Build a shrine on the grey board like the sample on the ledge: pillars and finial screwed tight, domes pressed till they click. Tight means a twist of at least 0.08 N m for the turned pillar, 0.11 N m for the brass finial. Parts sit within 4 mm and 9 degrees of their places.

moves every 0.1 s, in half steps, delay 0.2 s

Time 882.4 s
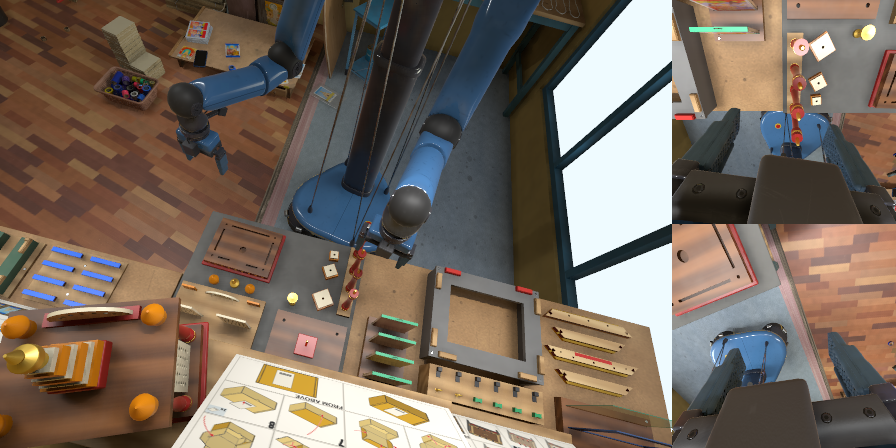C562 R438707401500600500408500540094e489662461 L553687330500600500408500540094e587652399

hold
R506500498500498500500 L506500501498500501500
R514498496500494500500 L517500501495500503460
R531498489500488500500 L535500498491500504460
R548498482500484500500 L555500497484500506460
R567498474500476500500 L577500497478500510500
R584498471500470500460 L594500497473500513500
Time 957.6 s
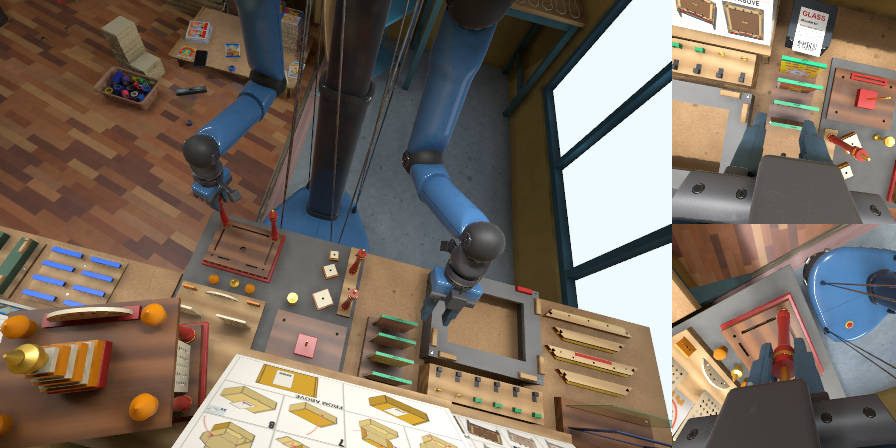C562 R448718376499600500551500586023e478670449 L582686293491591459402500521039e580667389

R500500500498542501500
R500500500500542500500
R500500500500542500500
R500500500498542501500
R500500500498536501500
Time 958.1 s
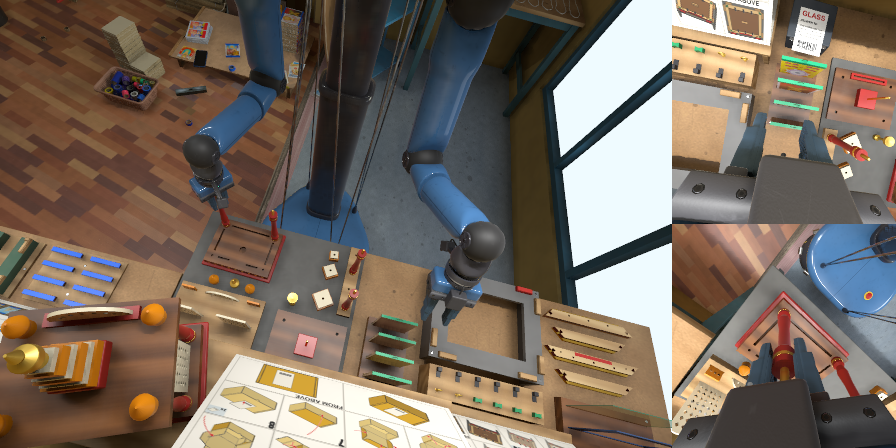C562 R448718376499600500577501563023e478670449 L582686293491591459402500521039e580667389

R501498502500520500500
hold
R500498500500502500500
hold
R500498500500502500513
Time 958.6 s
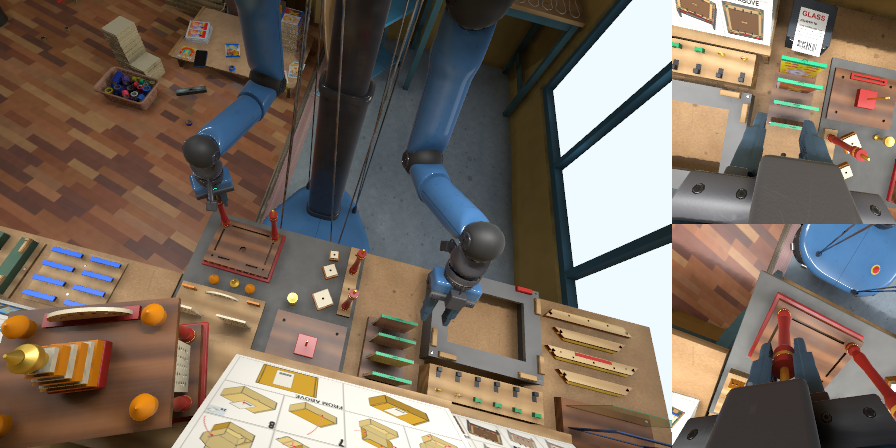C562 R448718376499600500592501540023e478670449 L582686293491591459402500521039e580667389

hold
hold
hold
hold
hold
R501496502 L498500504
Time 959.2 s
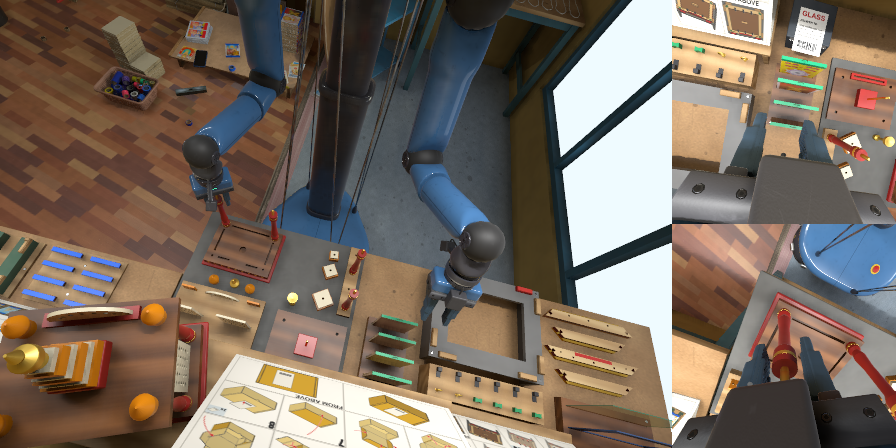C562 R448718376499600501592500539036e477670449 L582686293491591459402500521039e580667389

R501486502 L492504510502498499500
R498474501 L484510523506496498500
R498464501 L472516541511494498500
R501464502 L461522557515492497500
R502474506500498500500 L450530572518488498500
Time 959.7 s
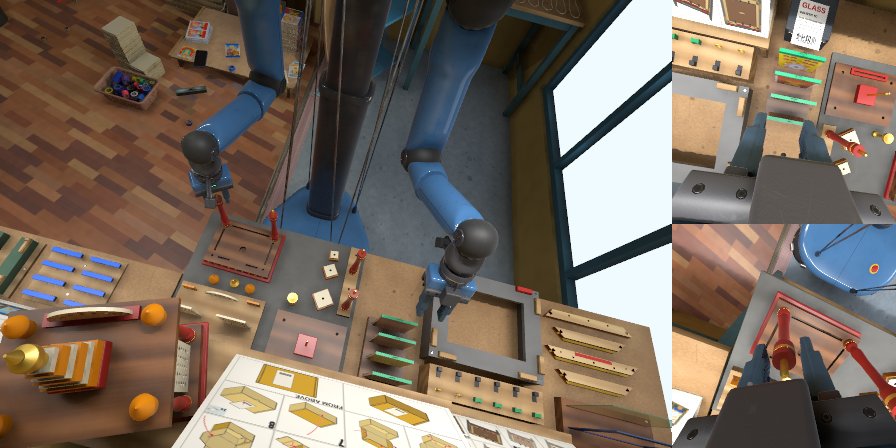C562 R448714376499600500592501539036e477670449 L580688297493592462402500519039e580668391

R499486513 L442534579521488498500
R492494517501498502500 L442534582523488499500
R481496518499498503507 L442536582523488499500
R460498515 L442538582522488500500
R443500509 L442540579522488500500
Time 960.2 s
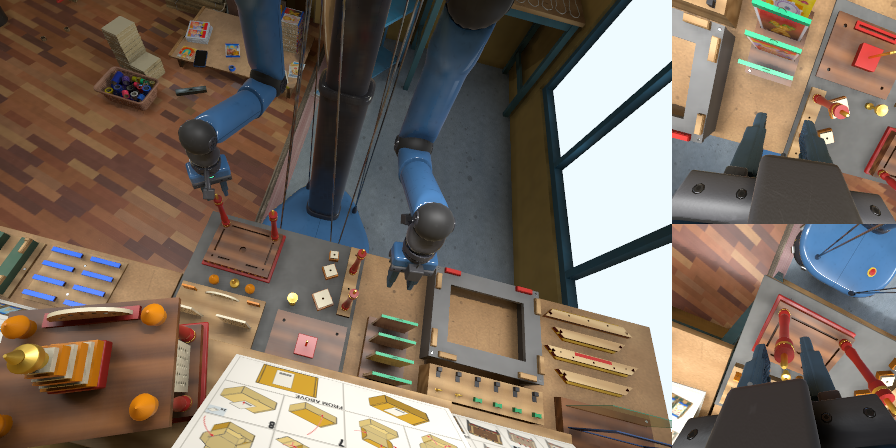C562 R447709379498600500592501540036e478670449 L565697318498598479400500509039e577670402

R438504501502502499500 L447540576519488499500
R445506496 L453540567517490501500
R462504497500502500500 L465538552516492502500
R479502497 L477532537511494502500
L488524522506498501500
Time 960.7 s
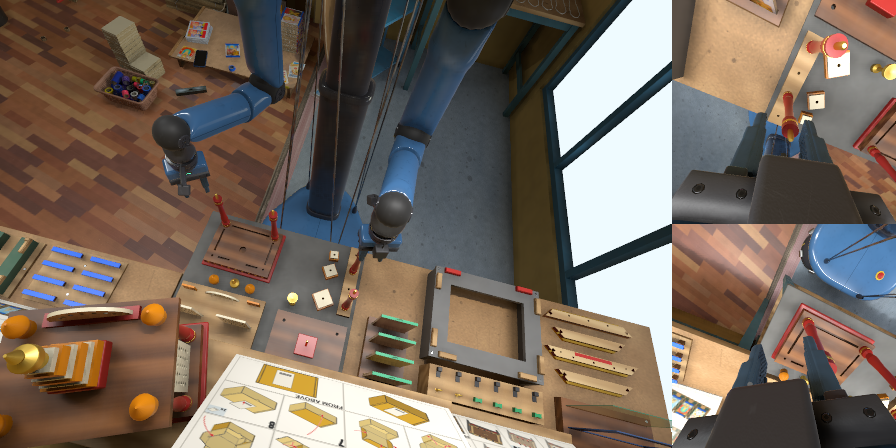C562 R432710380499600500592501539043e477670444 L551708338501600496400500498039e577671412

R500498500500500500500 L495516511503500501500
hold
hold
hold
L500500500
R500500500
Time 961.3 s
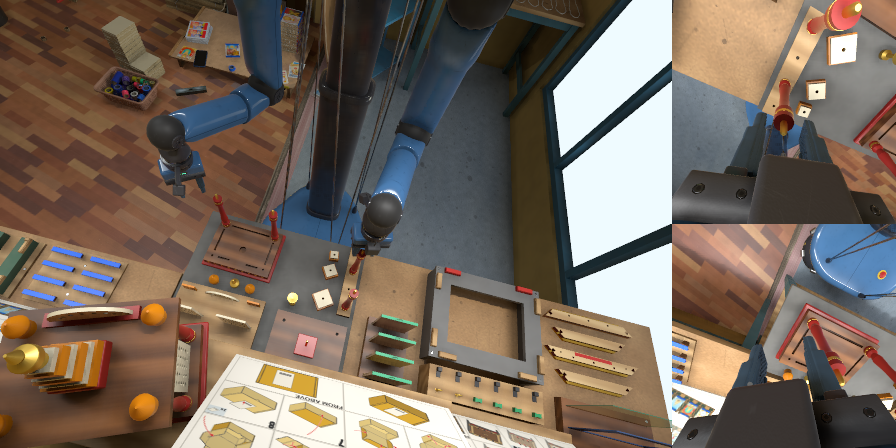C562 R431710380499600500592501539043e477670442 L549712342500600500400500496039e578671414

L500506500
L502514499
L502526499
L500536500
L500532500
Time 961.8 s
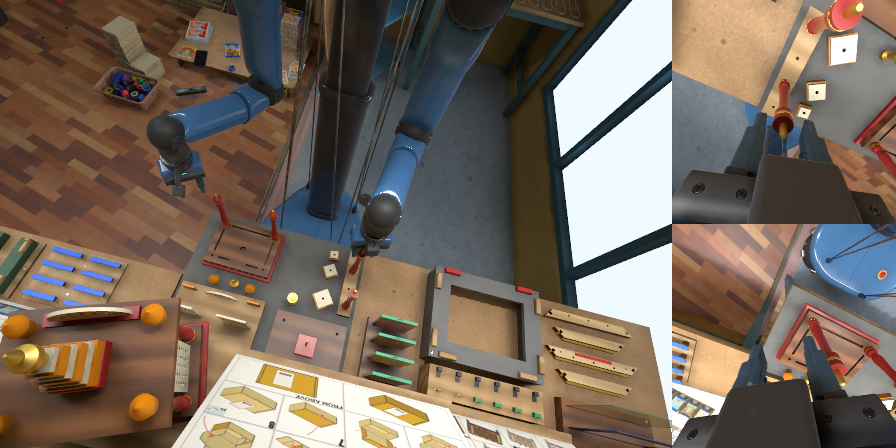C562 R431710380499600500592501539043e477670442 L549714342500600500400500496039e578671415

L500520500
L500510500
hold
hold
L500498500500500500461
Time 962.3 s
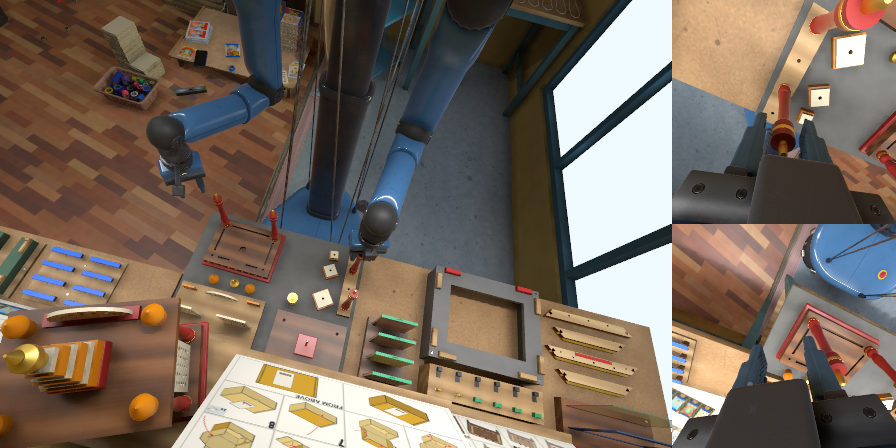C562 R431710380499600500592501539043e477670442 L549721342500600500400500496039e579671415

hold
hold
hold
hold
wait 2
L500492500
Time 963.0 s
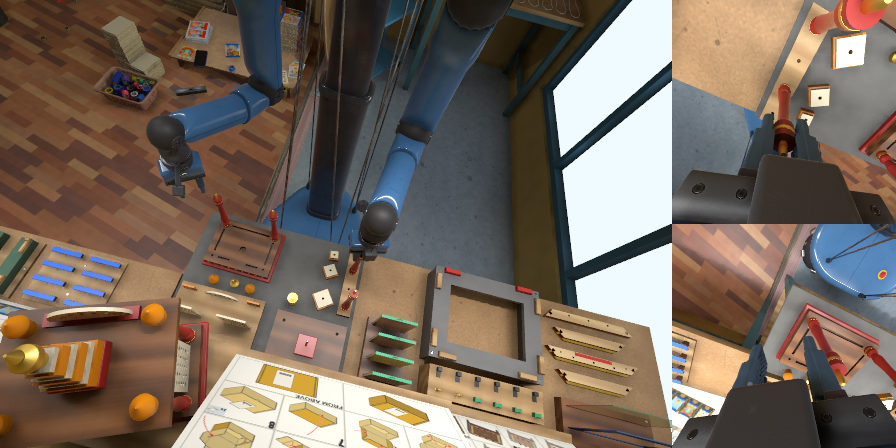C562 R431710380499600500592501539043e477670442 L549721342500600500400500496023e579671415

L500482500
L498476501
L494478502500498500500
L480480499500492500500
L463484498500488500500
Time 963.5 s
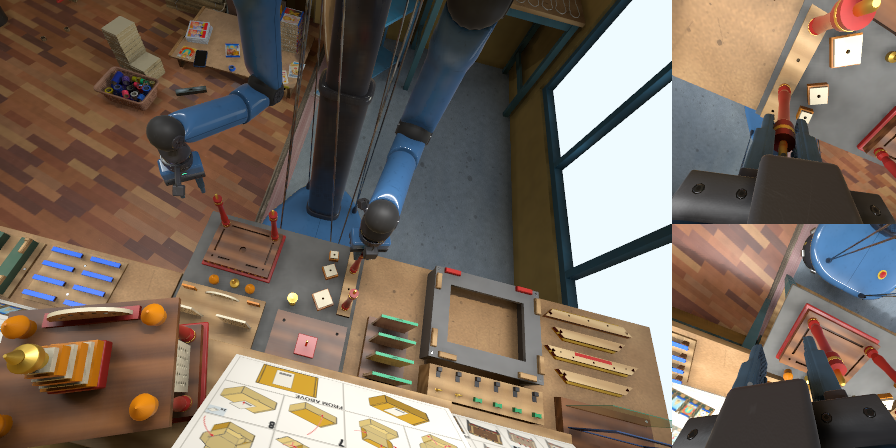C562 R431710380499600500592501539043e477670442 L549718342500600500400500496023e579671415

L440484497500482500500
L423484496500476500500
L409486493500470500500
L403488495501468502500
L400490495499468503500
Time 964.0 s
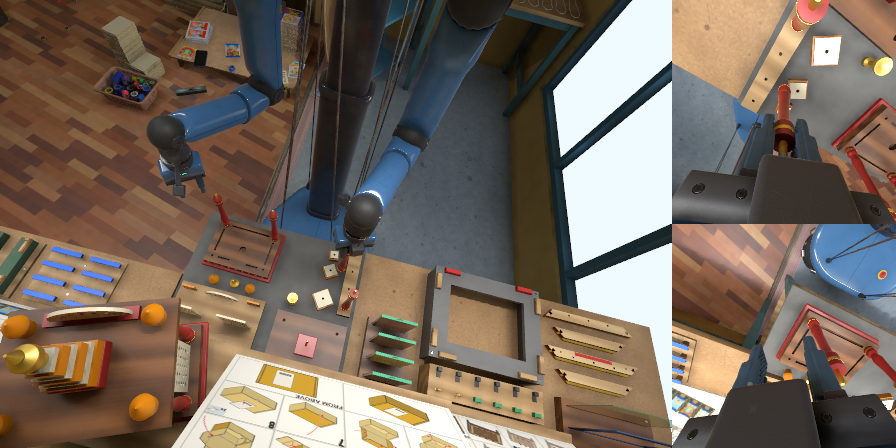C562 R431710380499600500592501539043e477670442 L536713341501600500402501482023e575670409

L398492496499468503500
L398494496500466500500
L400496495500466500500
L403498495499468503500
L406498496499470503500
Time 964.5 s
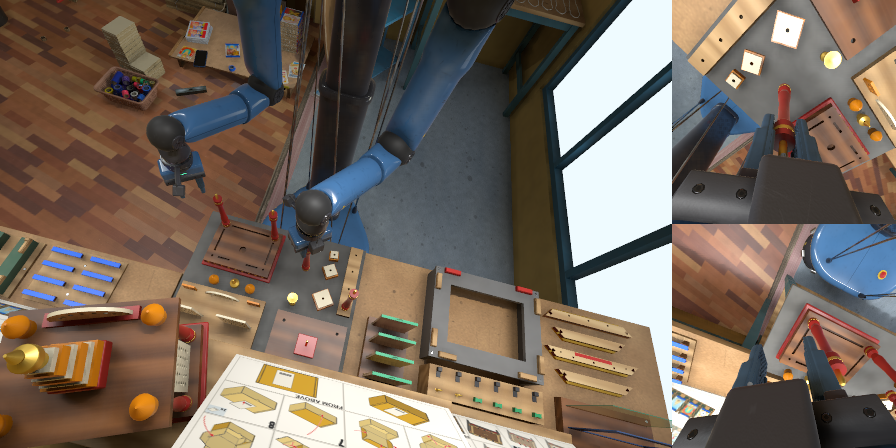C562 R431710380499600500592501539043e477670442 L509711340501600500412501452023e562668397

L417500495501474502500
L430502496501478502500
L448504498498482501500
L466506499498488501500
L483510499
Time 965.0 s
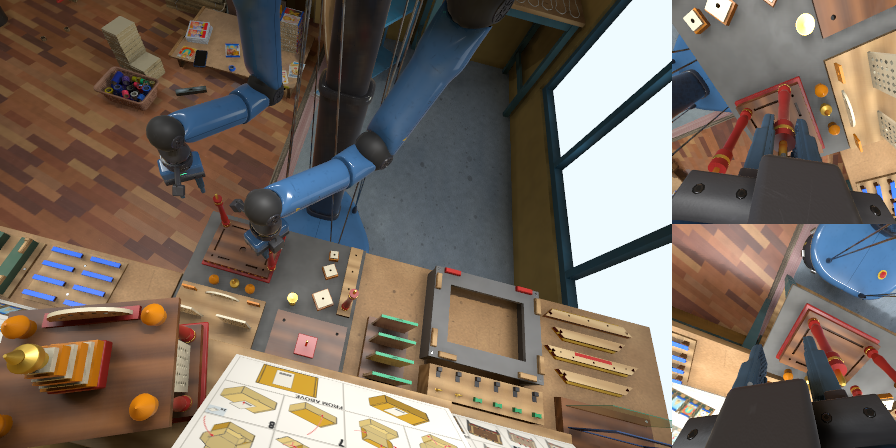C562 R430710380499600500592501539043e477670442 L485711339500600501428501431023e546661388

L496512501500498500500
L500508500
hold
hold
hold
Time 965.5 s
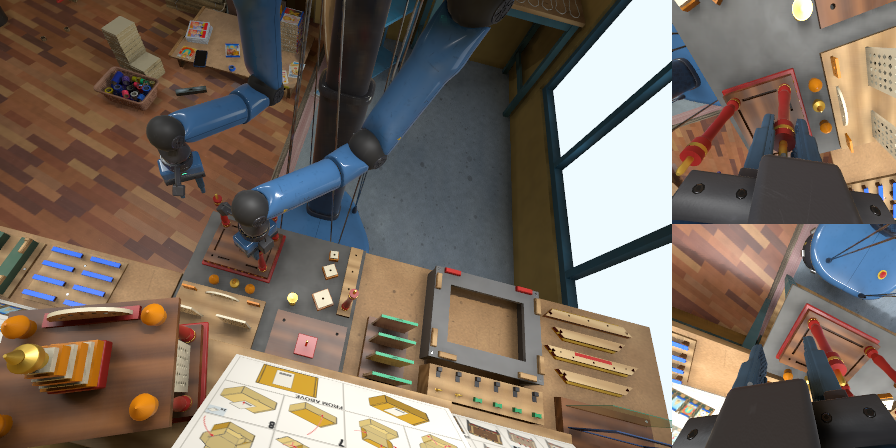C562 R431710380499600500592501539043e477670442 L480714339500600500432500426023e543659387

L500502500
hold
L501504502
L501506502
L500508500
L500506500
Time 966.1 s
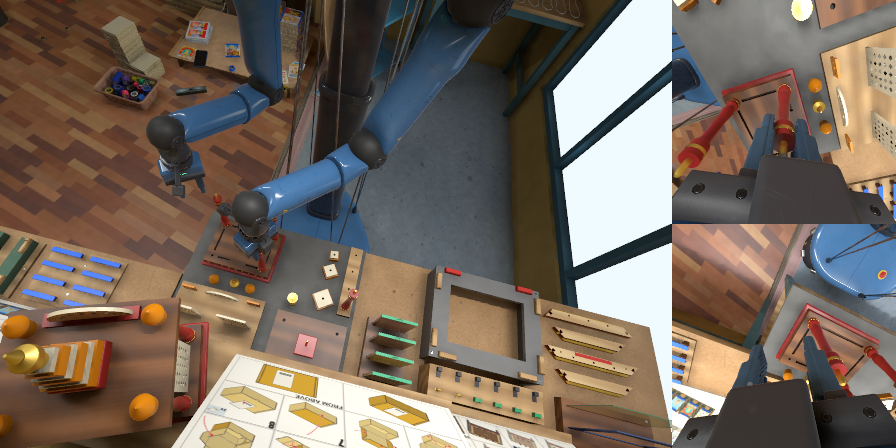C562 R431710380499600500592501539043e477670442 L480714339500600500432500426023e543659387

L500506500
L500506500
L500504500501500502500
hold
hold
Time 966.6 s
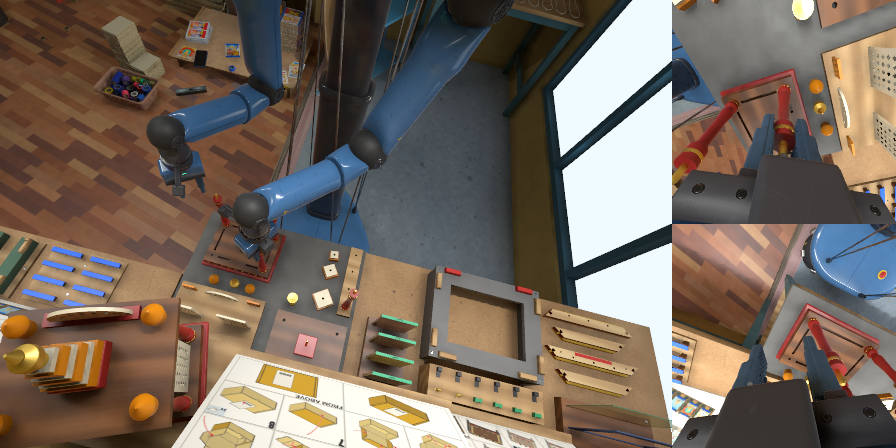C562 R431710380499600500592501539043e477670442 L480716339500600500432500426023e543659387

L500504500500544500500
L500506500500586500500
L502506499500600500500
L502506499500602500500
L501506502500602500500
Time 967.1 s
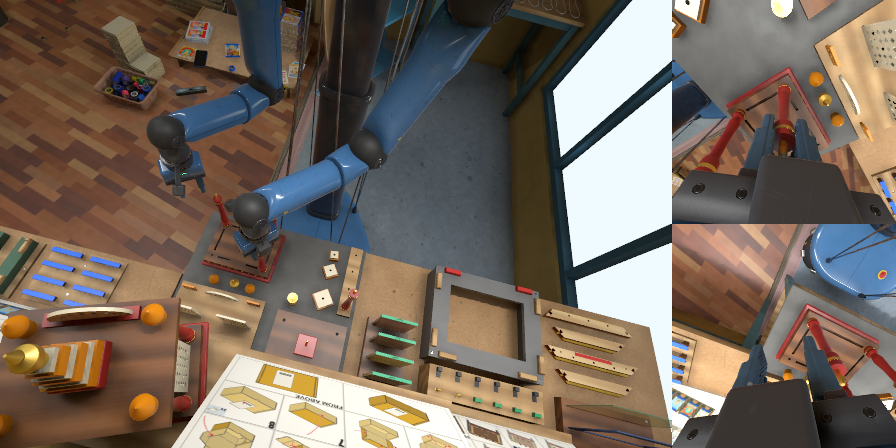C562 R431710380499600500592501539043e477670442 L480716339500600500418500443023e543659387

L501506502500602500500
L502506499500602500500
L503506501500602500500
L503506501500604500500
L503506501500604500500
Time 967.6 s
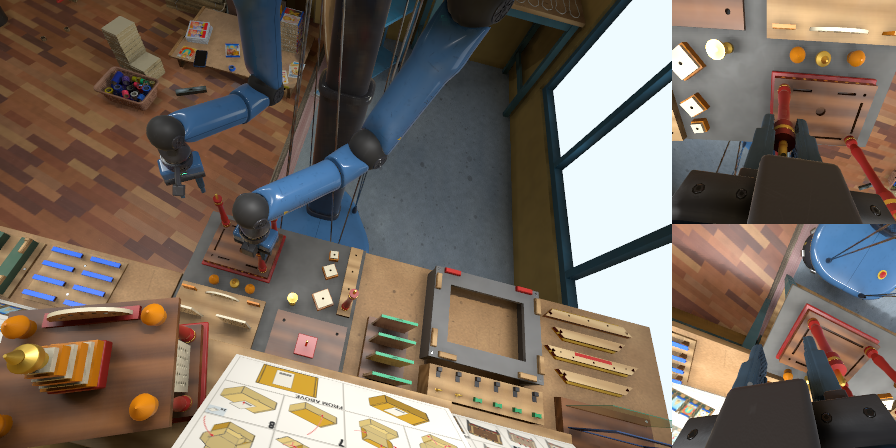C562 R431710380499600500592501539043e477670442 L480716339500600500410500544023e543659387

L503506501500602500500
L503506501500602500500
L503506501500602500500
L502506499500602500500
L503506498500604500500
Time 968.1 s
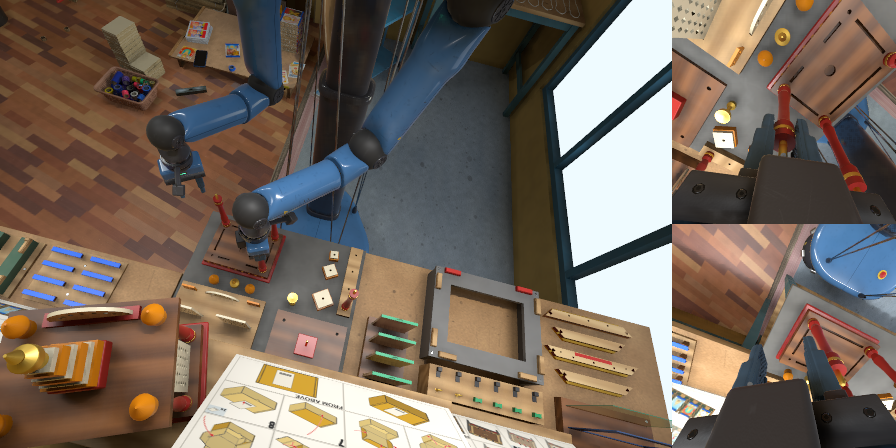C562 R431710380499600500592501539043e477670442 L479716339500600500485500599023e543660387

L503506498500604500500
L503506498500602500500
L503506498500602500500
L503506498500602500500
L503506498500602500500
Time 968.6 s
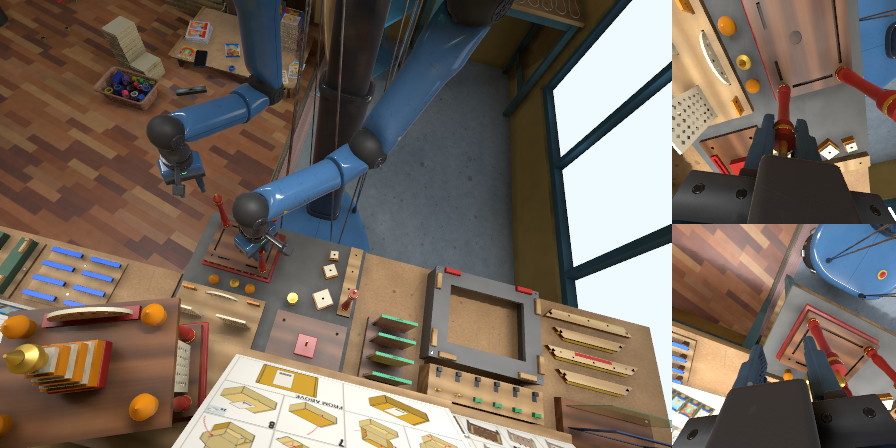C562 R431710380499600500592501539043e477670442 L480716339500600500573500568023e543660387

L502506499500602500500
L502506499500600500500
L502506499500590500500
L502506499500574500500
L501506497500554500500
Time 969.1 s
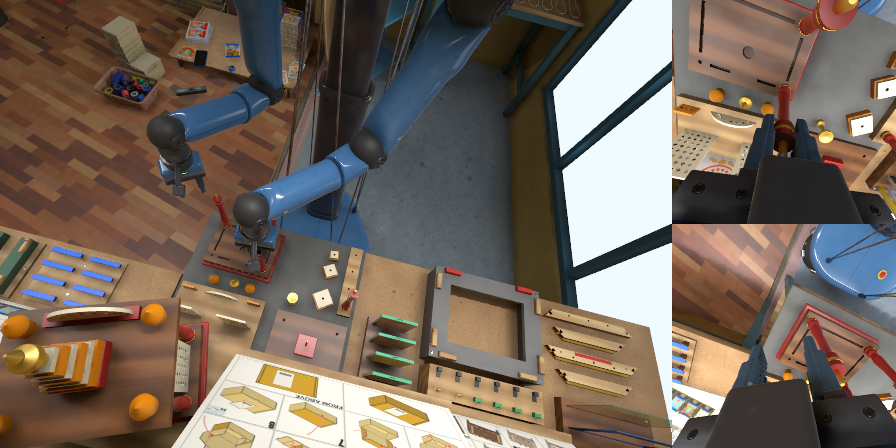C562 R431710380499600500592501539043e477670442 L480716339500600500598500479023e543660387

L501506497500534500500
L502506499500518500500
hold
hold
L499500498
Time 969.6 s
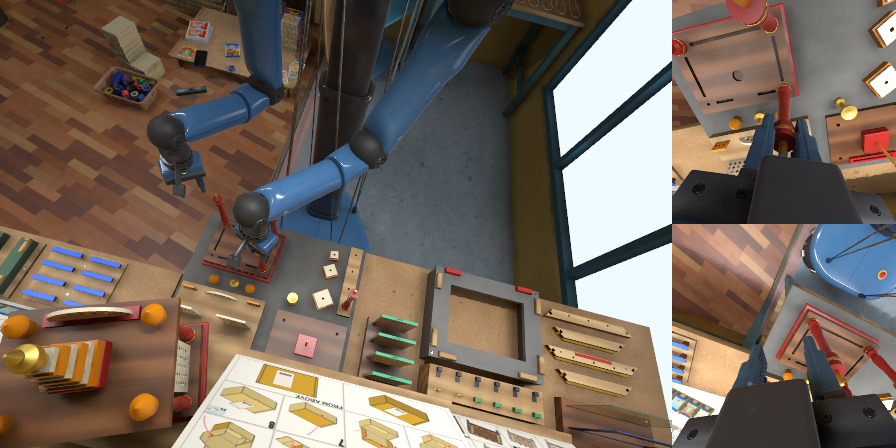C562 R431710380499600500592501539043e477670442 L480716339500600500579500439023e543660387

hold
hold
hold
L500500500
hold
hold
hold
L500500500500500500511
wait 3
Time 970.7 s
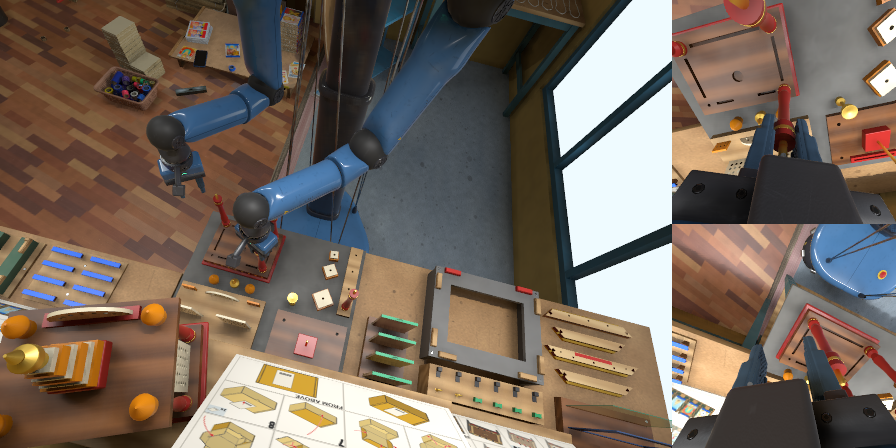C562 R431710380499600500592501539043e477670442 L480716339500600500579500439023e544660387

hold
L500502500500472500500
L502504499500428500500
L502504499500402500500
L502502499500396500500
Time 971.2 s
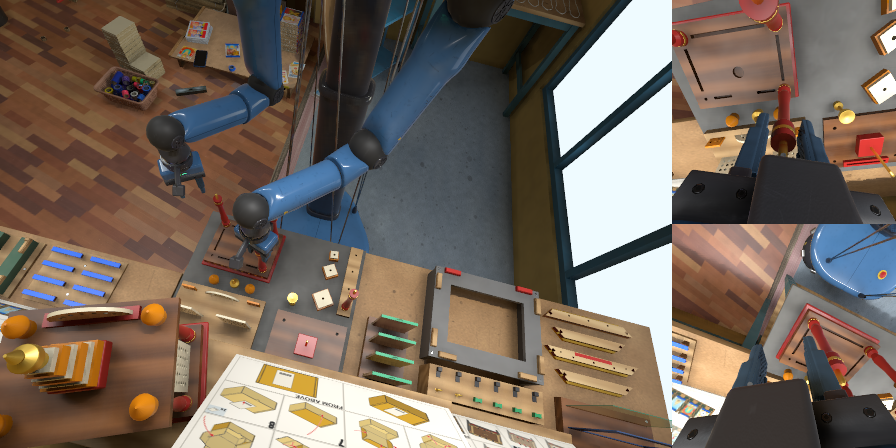C562 R431710380499600500592501539043e477670442 L480717339500600500588500453034e543660387

L500500500500396500500
L500500500500396500500
L500500500500396500500
L500500500500394500500
L501500502500394500500
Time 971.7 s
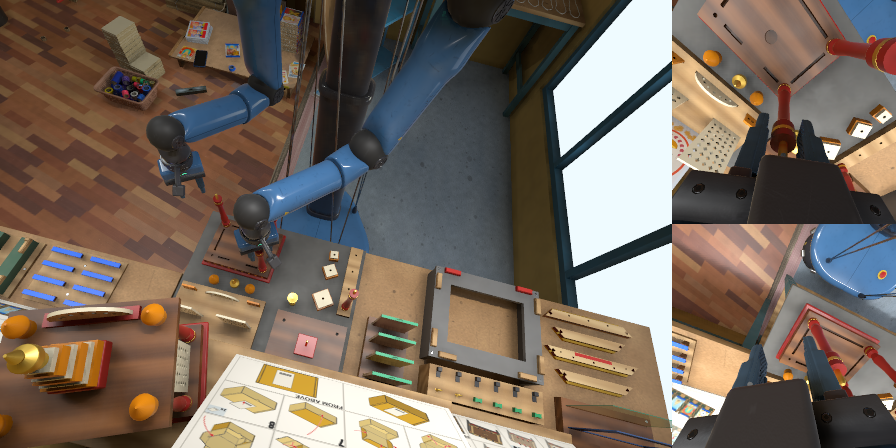C562 R431710380499600500592501539043e477670442 L480717339500600500588500548034e544660387

L501498502500396500500
L500498500500394500500
L500500500500394500500
L500500500501396502500
L500500500501396502500
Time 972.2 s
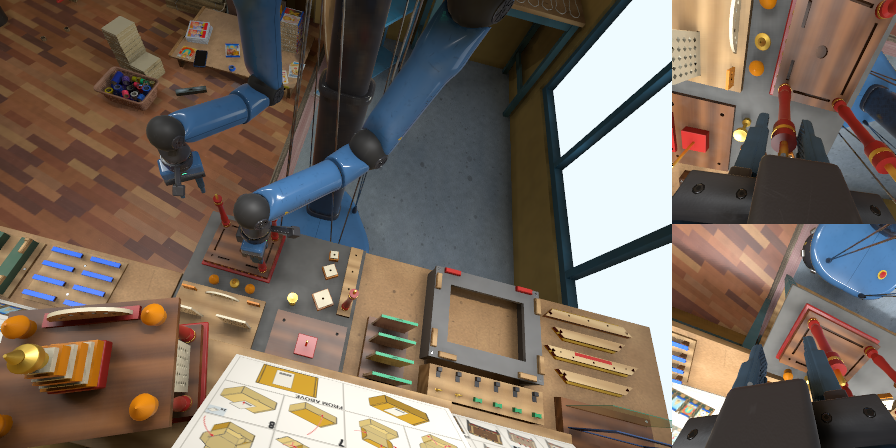C562 R431710380499600500592501539043e477670442 L480717339500600500516500599034e544660387

L500500500502394499500
L500500500502394499500
L500498500500396500500
L500498500500396500500
L501500502500396500500
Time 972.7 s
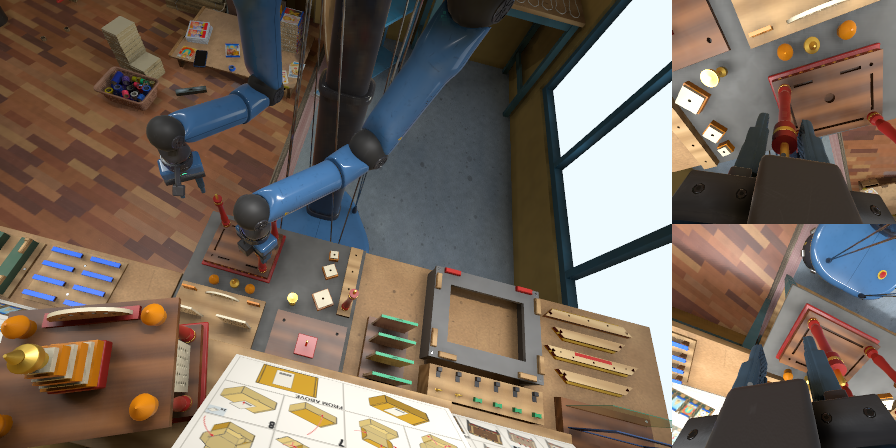C562 R431710380499600500592501539043e477670442 L480717339500600500419500559034e544660387

L501500502500394500500
L500500500500394500500
L500500500500396500500
L500500500500394500500
L500500500500394500500
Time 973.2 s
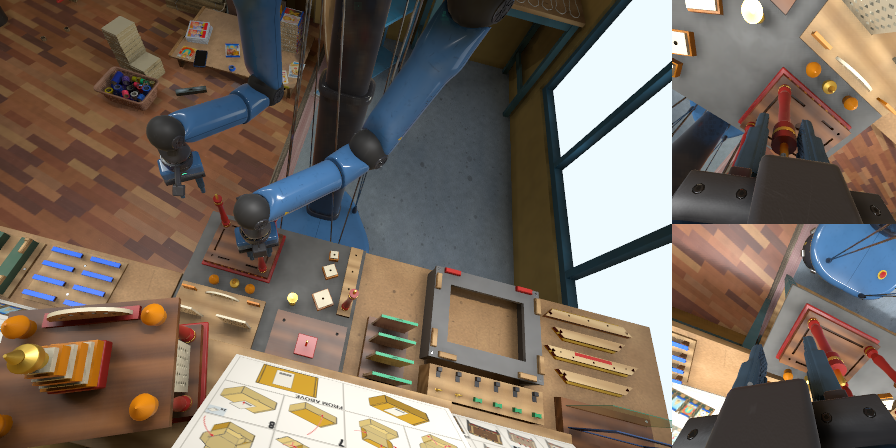C562 R431710380499600500592501539043e477670442 L480717339500600500407500464034e544660387

L500498500500394500500
L500498500500396500500
L500500500500406500500
L500500500500420500500
L500500500500440500500
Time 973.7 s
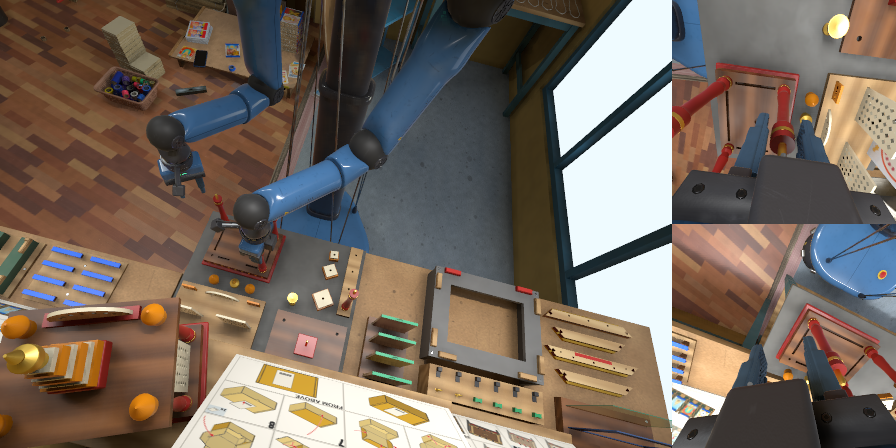C562 R431710380499600500592501539043e477670442 L480717339500600500471500404034e544660387

L500498500500458500500
L500498500500476500500
hold
hold
L501500502500500500466
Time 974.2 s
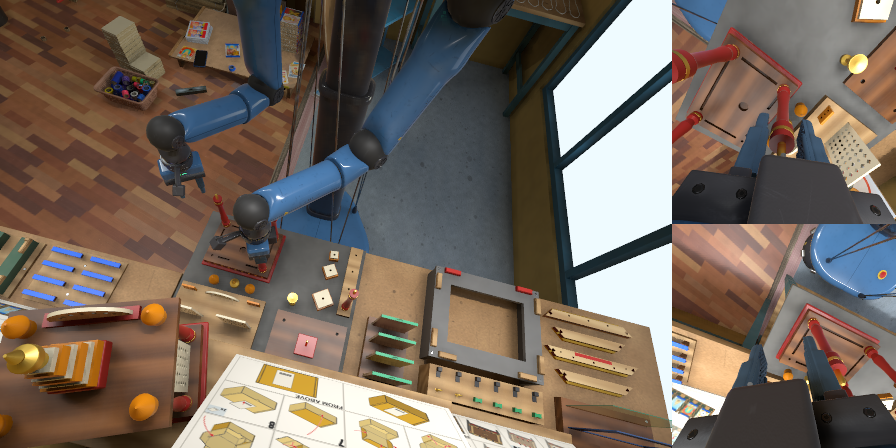C562 R431710380499600500592501539043e477670442 L480717339500600500522500402034e543660387

hold
hold
L500500500
hold
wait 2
L500500500500528500500
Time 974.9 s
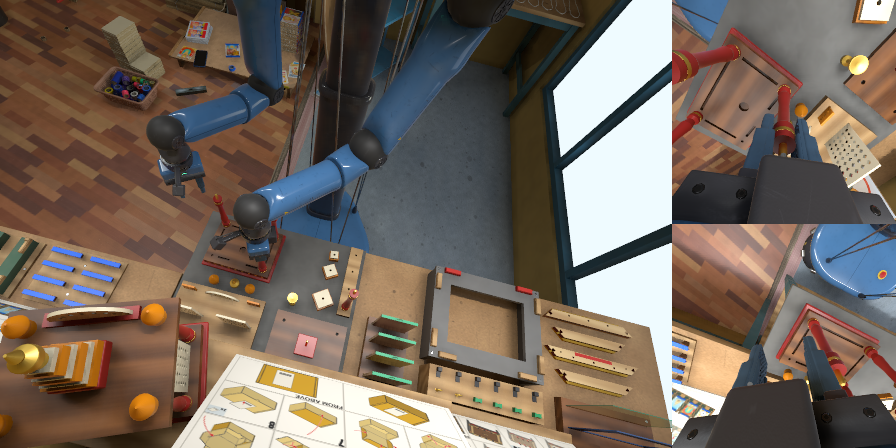C562 R431710380499600500592501539043e477670442 L480717339500600500523500403023e544660387

L500500500500572500500
L500500500500598500500
L500500500500604500500
L500500500501604502500
L500500500501606502500
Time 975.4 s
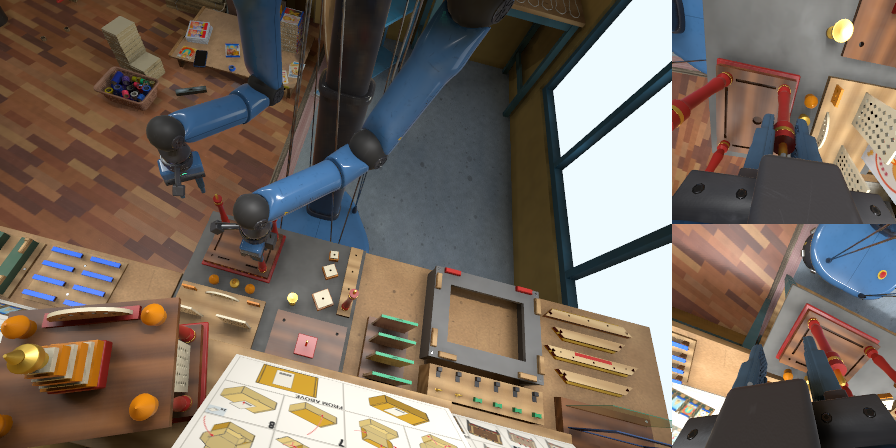C562 R431710380499600500592501539043e477670442 L480717339500600500468500405023e544660387

L500500500500606500500
L500500500500606500500
L500500500500606500500
L500500500500604500500
L501500502500604500500
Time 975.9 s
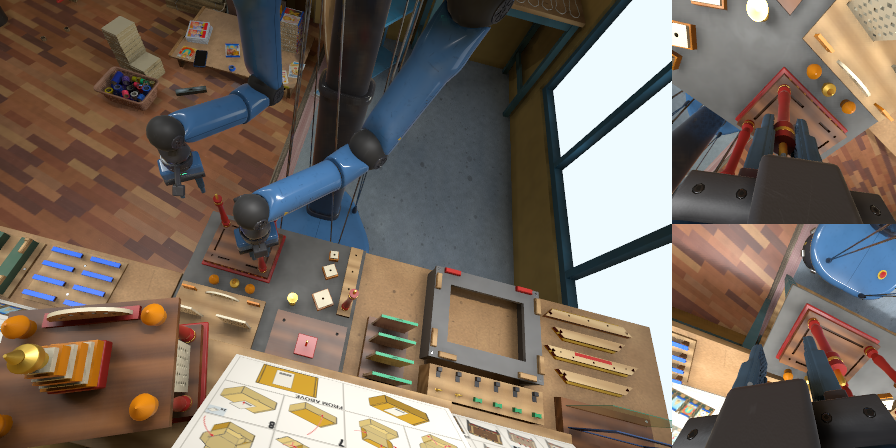C562 R431710380499600500592501539043e477670442 L480717339500600500403500477023e543660387

L503500501500606500500
L503500501500606500500
L503500501500604500500
L503500501500604500500
L503500501500606500500
